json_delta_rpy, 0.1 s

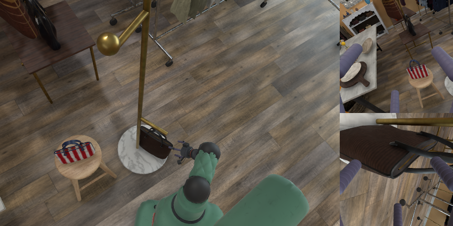R 103 -570 352, 74 -28 -62, 68 28 68, 102. L 344 64 1273, 60 -79 -14, -79 -61 5, 102. Camera 266 57 2285, -4 -42 -91, -98 -17 12

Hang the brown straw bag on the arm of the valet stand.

{"right": {"position": {"x": 11.5, "y": -3.5, "z": -8.8}}}
